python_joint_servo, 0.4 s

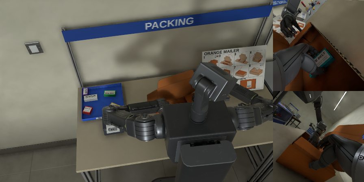R joints 35 53 -56 89 138 -69 -98, 409 -148 87, -12 59 -80, -16 78 60, 59, tips 13 2 104, 17 73 105, 4 73 105, -11 73 102, -23 75 92. L joints 51 38 -90 118 44 -47 12, 355 -4 17, 2 0 -100, -28 96 -1, 39, tips 13 -15 104, 17 -67 105, 4 -66 105, -10 -66 102, -24 -63 92. Torso joints 765. Base. Camera -503 255 1327, 65 -2 -76, -9 -99 -5
right.servo_j([0.617, 0.927, -0.975, 1.554, 2.404, -1.211, -1.711])
right.gripper.move(0.059)
right.move_thumb(0.013, 0.002, 0.104)
right.move_index(0.017, 0.073, 0.105)
right.move_middle(0.004, 0.073, 0.105)
right.move_ring(-0.011, 0.073, 0.102)
right.move_little(-0.023, 0.075, 0.092)
left.servo_j([0.890, 0.660, -1.563, 2.054, 0.765, -0.821, 0.201])
left.gripper.move(0.039)
left.move_thumb(0.013, -0.015, 0.104)
left.move_index(0.017, -0.067, 0.105)
left.move_middle(0.004, -0.066, 0.105)
left.move_ring(-0.010, -0.066, 0.102)
left.move_little(-0.024, -0.063, 0.092)
torso.move(0.765)
base.move(0.000, 0.000, 0.000)

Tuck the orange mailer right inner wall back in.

right.servo_j([0.617, 0.921, -0.976, 1.574, 2.395, -1.192, -1.694])
right.gripper.move(0.057)
right.move_thumb(0.013, 0.004, 0.104)
right.move_index(0.017, 0.074, 0.105)
right.move_middle(0.004, 0.074, 0.105)
right.move_ring(-0.011, 0.075, 0.102)
left.servo_j([0.884, 0.655, -1.568, 2.036, 0.767, -0.812, 0.194])
left.gripper.move(0.024)
left.move_thumb(0.013, -0.042, 0.097)
left.move_index(0.017, -0.054, 0.103)
left.move_middle(0.004, -0.059, 0.104)
left.move_ring(-0.010, -0.062, 0.101)
left.move_little(-0.023, -0.063, 0.091)
